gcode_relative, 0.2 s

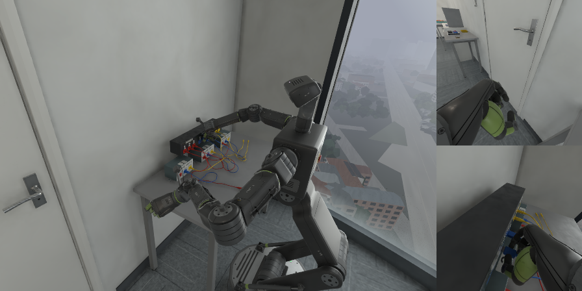R 686 -278 886, 41 0 -91, 1 -100 1, 5, tips 18 33 106, 18 61 107, 7 45 63, -10 43 56, -22 42 51. L 477 428 911, 60 -22 -77, -34 -94 0, 12, tips 17 -28 106, 18 -66 108, 7 -44 74, -10 -41 66, -21 -39 60. Base. Camera -107 946 1609, 44 -77 -46, -86 -51 5

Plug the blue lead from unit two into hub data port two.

T1 G91 G1 X0.0 Y0.0 Z0.0 A0.0 B0.0 C0.0 S0.0
T1 M100 (thumb) 2.0 14.0 -10.0
T1 M100 (index) 3.0 -11.0 -9.1
T1 M100 (middle) 0.0 0.0 1.0
T1 M100 (ring) 0.1 -1.1 1.2
